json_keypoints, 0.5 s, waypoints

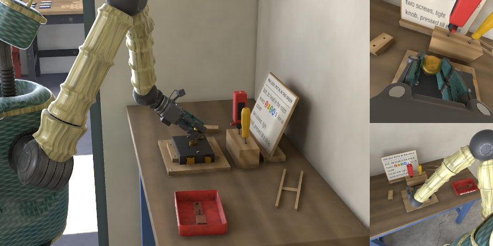R 674 -69 85, 72 -31 -62, -39 -92 1, 40. Base. Camera -381 -1690 852, 49 79 -36, 85 -53 0
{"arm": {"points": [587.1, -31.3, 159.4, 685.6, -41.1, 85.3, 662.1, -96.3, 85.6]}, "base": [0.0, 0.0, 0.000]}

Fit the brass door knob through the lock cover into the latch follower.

{"arm": {"points": [592.4, -33.4, 159.1, 687.1, -46.0, 82.0, 667.0, -93.5, 82.3]}}
